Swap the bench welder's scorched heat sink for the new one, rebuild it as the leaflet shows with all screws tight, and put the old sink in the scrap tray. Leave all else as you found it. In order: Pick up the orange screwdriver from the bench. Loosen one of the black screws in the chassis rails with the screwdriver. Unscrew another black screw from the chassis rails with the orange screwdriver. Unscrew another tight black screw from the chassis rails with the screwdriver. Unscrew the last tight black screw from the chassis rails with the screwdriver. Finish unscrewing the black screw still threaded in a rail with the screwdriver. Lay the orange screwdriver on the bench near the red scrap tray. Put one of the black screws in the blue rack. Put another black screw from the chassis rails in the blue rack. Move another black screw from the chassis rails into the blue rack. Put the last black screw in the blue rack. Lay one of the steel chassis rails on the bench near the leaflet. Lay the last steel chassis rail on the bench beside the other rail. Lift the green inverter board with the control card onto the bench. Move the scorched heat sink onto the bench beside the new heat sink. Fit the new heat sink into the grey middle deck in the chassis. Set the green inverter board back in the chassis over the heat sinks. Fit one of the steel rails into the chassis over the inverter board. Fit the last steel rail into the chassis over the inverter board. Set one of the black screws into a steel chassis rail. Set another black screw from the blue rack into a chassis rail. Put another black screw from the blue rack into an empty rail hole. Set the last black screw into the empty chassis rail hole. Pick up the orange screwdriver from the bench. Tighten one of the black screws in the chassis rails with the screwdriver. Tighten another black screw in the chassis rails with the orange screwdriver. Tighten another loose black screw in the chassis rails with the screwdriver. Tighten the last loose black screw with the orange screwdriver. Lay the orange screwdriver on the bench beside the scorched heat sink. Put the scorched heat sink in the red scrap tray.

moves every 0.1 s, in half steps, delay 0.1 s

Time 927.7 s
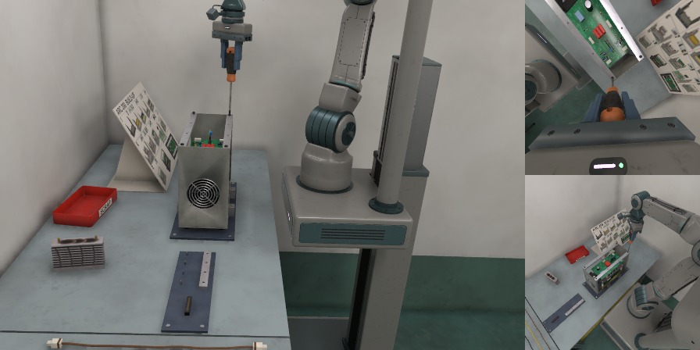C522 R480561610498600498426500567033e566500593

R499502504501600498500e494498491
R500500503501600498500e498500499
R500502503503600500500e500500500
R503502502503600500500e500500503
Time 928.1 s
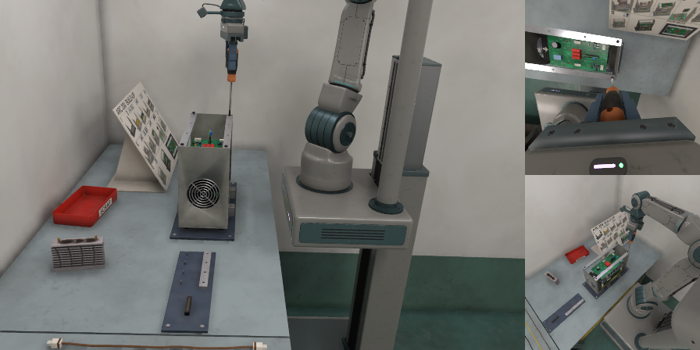C522 R480561610497600500492500600033e566499592

R502500504501600498500e500500500
R502500504501600498500e497500500
R502502504501600498500e496498495
R503502502501600498500e498498496
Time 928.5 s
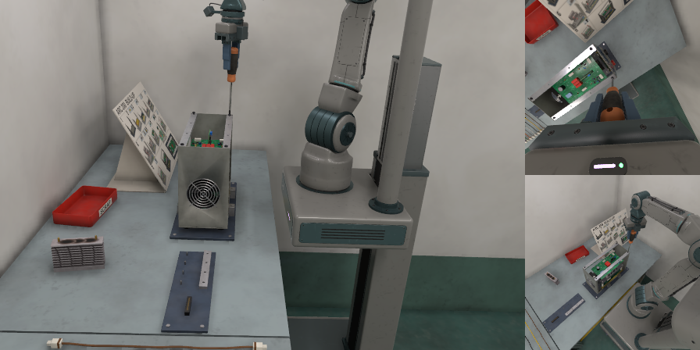C522 R480561610498600501563500578033e566499592

R503502502501600498500e498498499
R502502501501600498500e498500499
R502502501501600498500e499500502
R502502501501600498500e498500499
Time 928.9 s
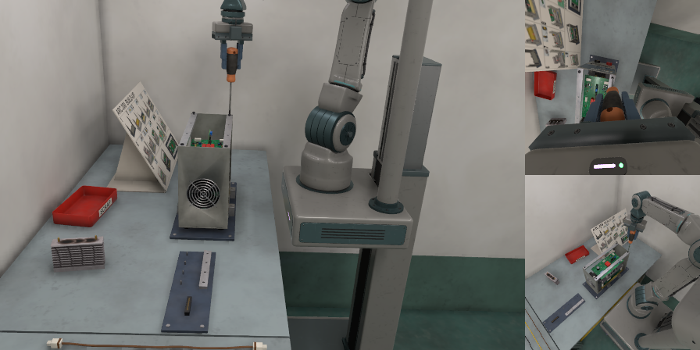C522 R480561610499600502599500513033e566499592

R502502501501600498500e500500500
R502502501503594500500e499498494
R502502501503558500500
hold
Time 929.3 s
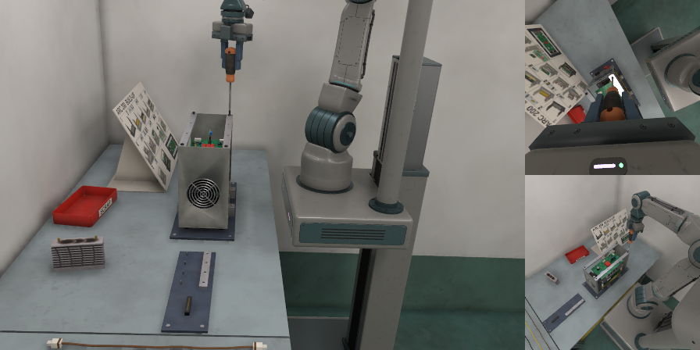C522 R480561611501600502584500446033e566499591

R500502503501502498500
hold
hold
R502500501503500500500
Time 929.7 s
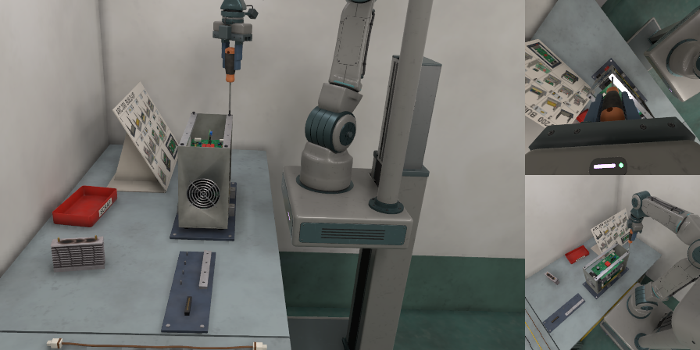C522 R480561611501600501582500443033e566499591

R502496501
R500494503
R499492502
R500490497
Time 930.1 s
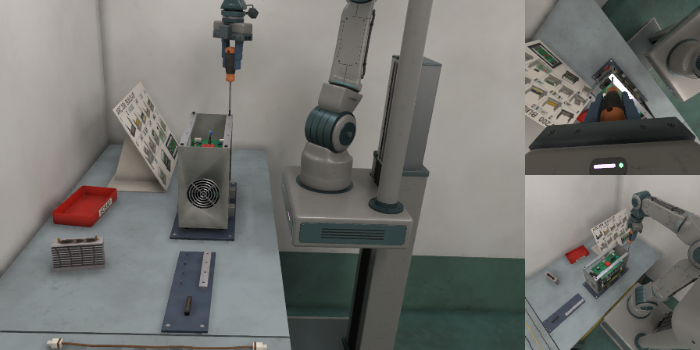C522 R480560611501600502582500443033e566499590

R504488495500492500500e509506519
R504492498499458502500
R503498500497422500500
R501500498498406499500
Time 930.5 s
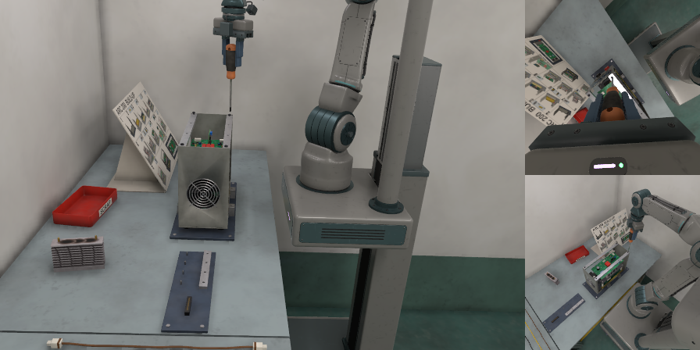C522 R481558610500600502593500462033e568502598

R498500499500402500500
R500500500500402500500
R500500500500402500500
R498498499500402500500
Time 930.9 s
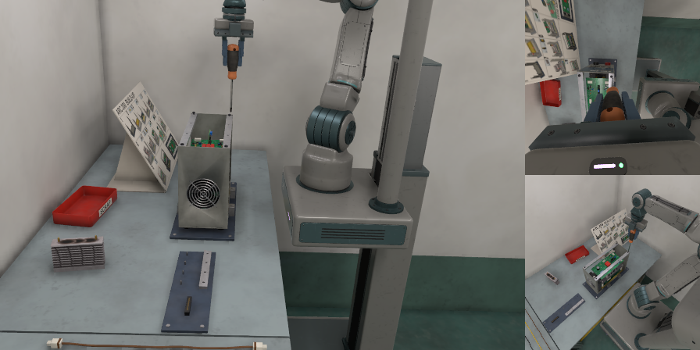C522 R481558610499600502594500534033e568509615

R500498497500402500500
R500500500500402500500
R499502502500404500500
R500500500500404500500e485528534
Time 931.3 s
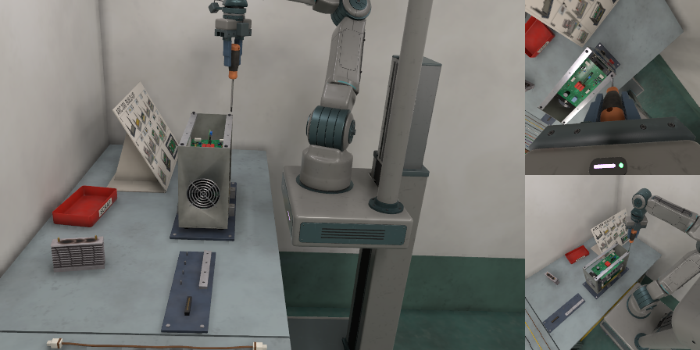C522 R481558610498600501546500589033e564520630

R500500500501402498500e493512512
R502498497501402498500e498504503
R501500498500402500500e502500501
R500500500500402500500e504496498
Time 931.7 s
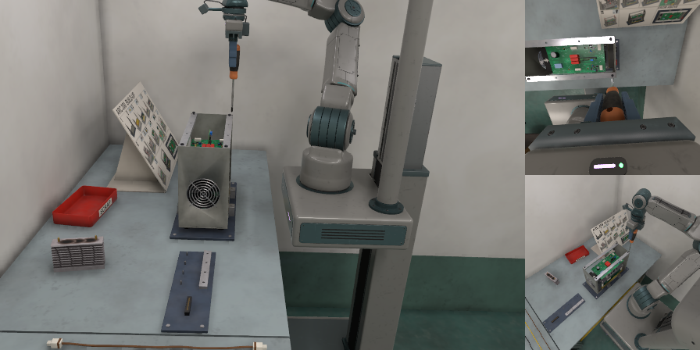C522 R481558610498600500474500597033e564521632

R500498500500402500500e504496495
R500500500500402500500e500502500
R500500500500402500500e498506506
R500500500500402500500e499502502
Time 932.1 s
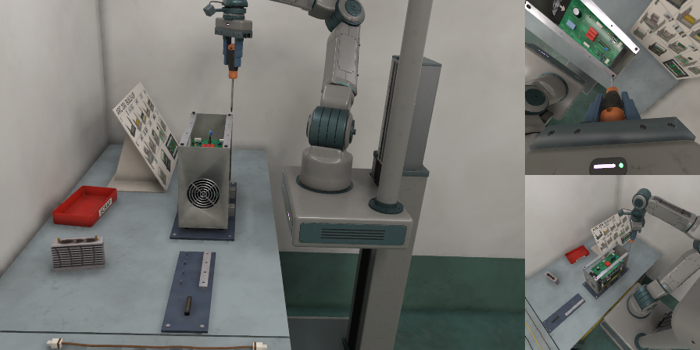C522 R481559610499600498416500554033e563522632

R500500500500402500500e501496498
R500498500500402500500e502496497
R499498502500400500500e502498497
R500500500500400500500e499502502
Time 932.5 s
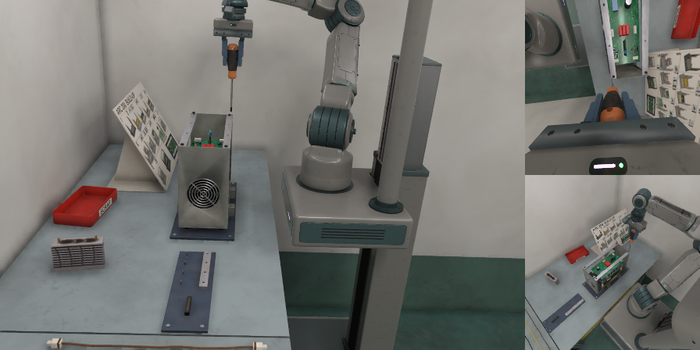C522 R481558611500600498402500482033e563521632

R501500498500402500500e500502503
R500500500500402500500e500500500
R498500499500408500500e495508506
R498500499500444500500
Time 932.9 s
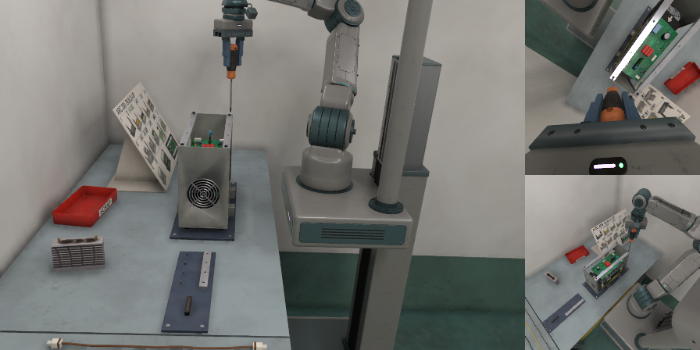C522 R481559610502600499446500416033e563522632

R499500502500480500500
hold
hold
hold
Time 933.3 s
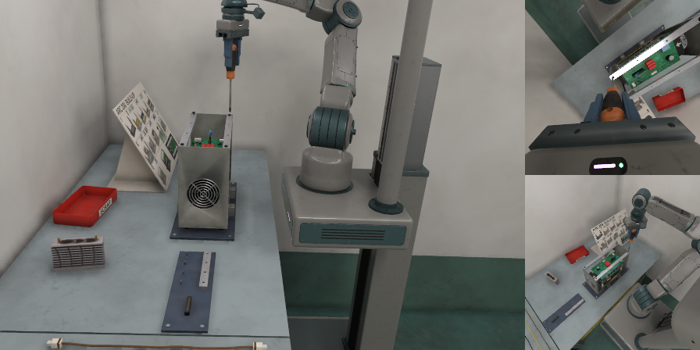C522 R480559611502600499454500411033e562523634

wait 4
R500502497
R499506494
R500508497
R501508498
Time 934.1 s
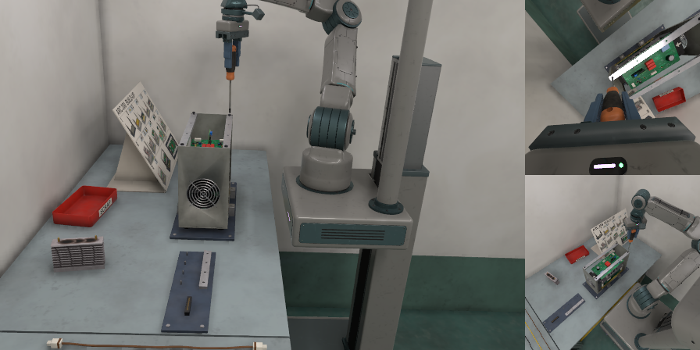C522 R480560610502600499454500411033e562523634

R501506498
R500506500500502500500
R497504500500514500500
R497504500498528499500
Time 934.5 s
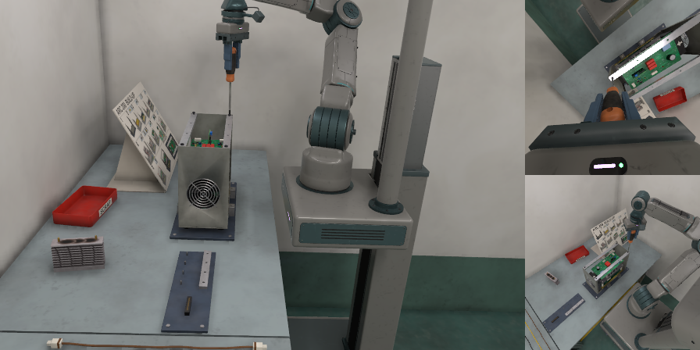C522 R480561610502600499450500414033e563523633

R497502500500536500500e511476475
R498502499500542500500
R499502502500564500500
R499502502500588500500e520454435
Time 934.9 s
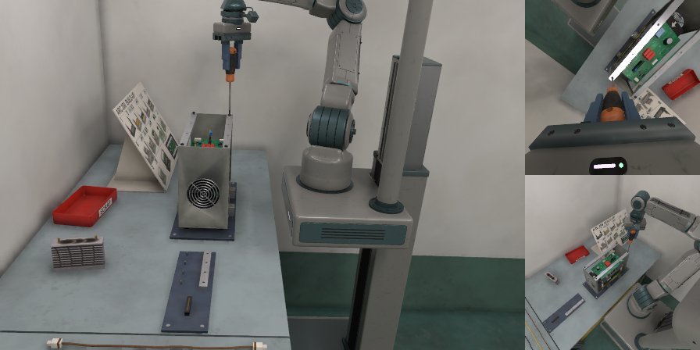C522 R480561610502600498423500437033e565517627

R499502502500600500500
R500502500503600500500
R499502502501600498500e506454418
R500502503501600498500
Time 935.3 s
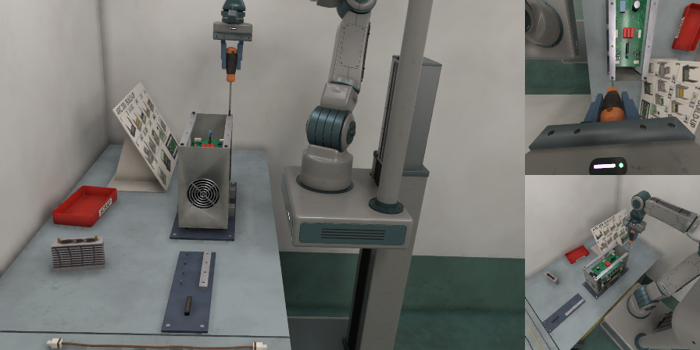C522 R480561610499600497400499507033e568507610

R499502502501600498500e493462418
R499502502502600497500
R499502502502600497500e486472428
R500502503501600498500e488482449
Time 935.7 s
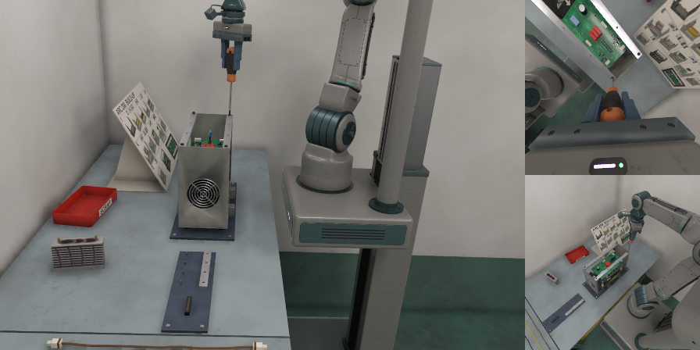C522 R480561610498600498439500580033e567500594

R500500503501600498500e494494481
R500500503501600498500e496498492
R500500503501600498500e495498496
R502500501501600498500e495498496
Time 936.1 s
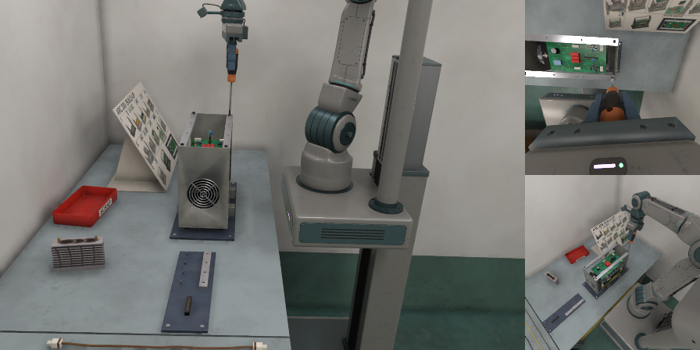C522 R480561610497600500501501600033e566499592

R502502501501600498500e497500498
R500502503501602498500e497500500
R500502503500602497500e497500500
R502502504498600499500e499500502
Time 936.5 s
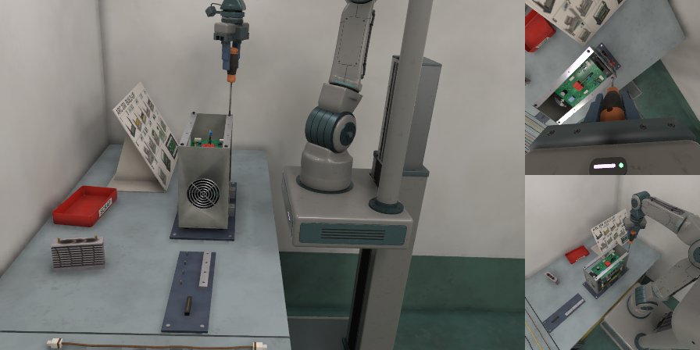C522 R480561611498600501577500564033e565499592

R502502501500600500500e500498497
R503502500501600498500e501500498
R501502498501600498500e500500497
R503504500500600500500e500500500
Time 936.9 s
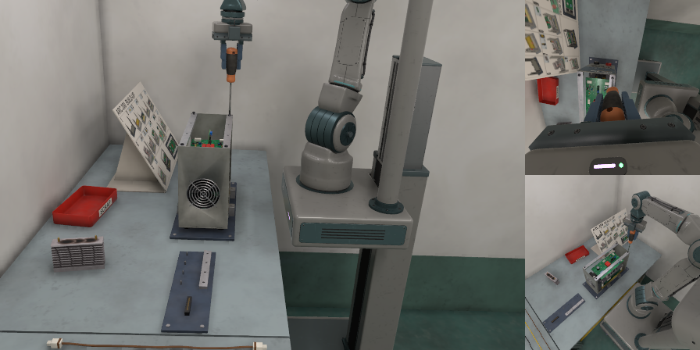C522 R480561611500600502600500504033e566499591

R503502500500600500500e502500504
R503502500500594500500e502500501
R502502501500558500500
R500502500500520500500
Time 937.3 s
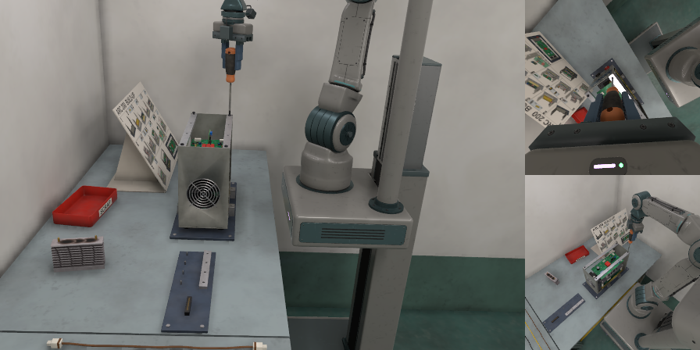C522 R480561611501600502583500444033e566499591

hold
hold
R500498500
R502494501
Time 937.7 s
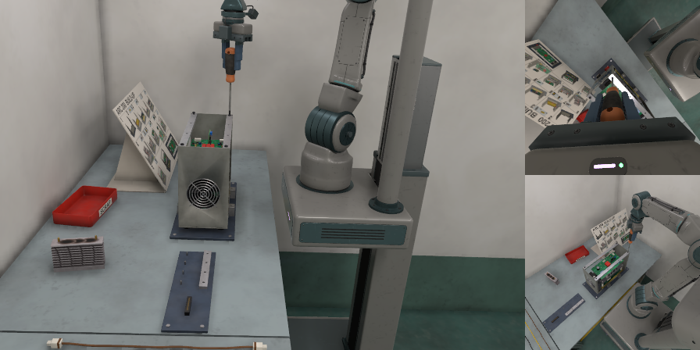C522 R480561611501600502582500443033e566499591

R502492501
R500492500
R502490497
R504490495501494498500
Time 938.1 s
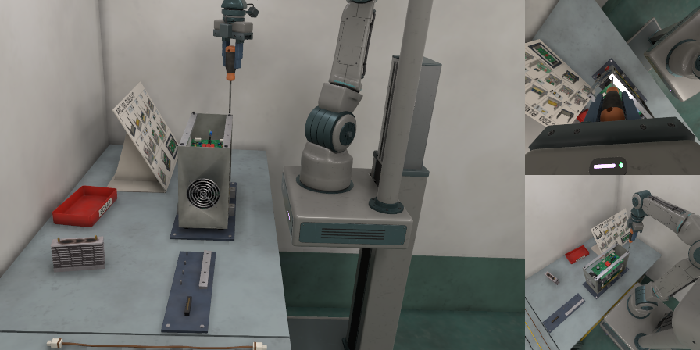C522 R480559610501600502582500443033e566499591

R504494498500460500500
R498498499500422500500
R500500500500404500500
R498500499500402500500
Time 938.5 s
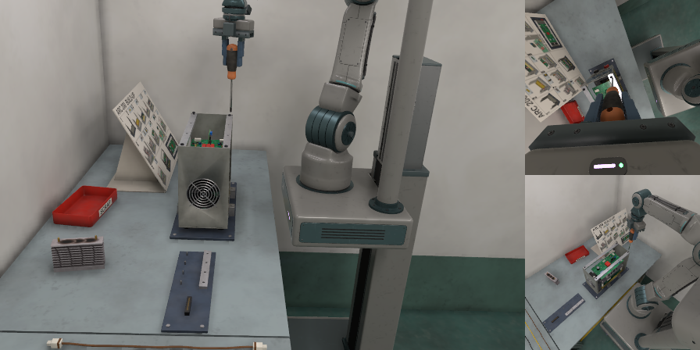C522 R481558610500600502599500489033e568502600

R498500499500402500500
R499500502500402500500
R499500502498402499500
R500500500498402499500
